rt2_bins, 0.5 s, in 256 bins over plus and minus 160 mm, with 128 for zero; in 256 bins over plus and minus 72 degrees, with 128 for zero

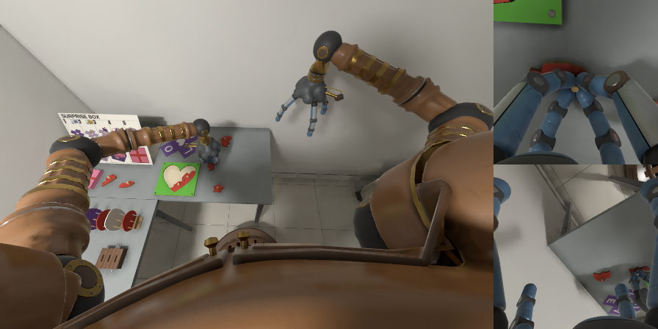R 611 -372 1129, 0 0 -100, 0 100 0, 195, tips 0 -110 179, 109 0 179, 0 109 179, -109 0 179. L 639 89 828, 0 0 -100, 82 57 0, 10, tips 0 14 180, 14 0 180, 0 -15 180, -14 0 180. Base. Camera 102 -15 1685, 47 -9 -88, -19 -98 0

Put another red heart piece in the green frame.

0 128 128 128 128 128 128 0 128 128 128 128 128 128 128 128 128 128 128 128 128 128 136 128 128 128 255 128 123 125 124 128 125 128 134 126 133 128 125 128 128 128
